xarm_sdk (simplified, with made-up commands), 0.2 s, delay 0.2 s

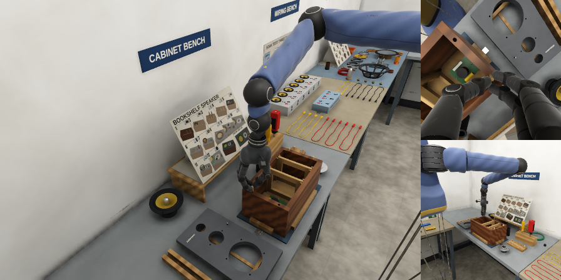R 655 -76 191, 3 9 -100, 86 51 7, 0, tips 0 -10 176, 15 12 178, -15 6 176. Base. Camera 437 629 890, 40 -73 -56, -90 -44 -6
arm.set_servo_cartesian([655.4, -76.0, 191.5, 176.1, -3.4, 121.1])
arm.set_gripper_position(0)
arm.move_thumb(0.0, -9.9, 175.6)
arm.move_index(15.2, 11.8, 177.6)
arm.move_middle(-15.2, 5.9, 176.2)
base.move(0.0, 0.0, 0.0)

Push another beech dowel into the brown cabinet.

arm.set_servo_cartesian([655.3, -76.9, 185.9, 176.1, -2.9, 121.1])
arm.move_thumb(0.0, -5.9, 174.0)
arm.move_index(15.2, 5.8, 175.6)
arm.move_middle(-15.2, 6.3, 176.0)
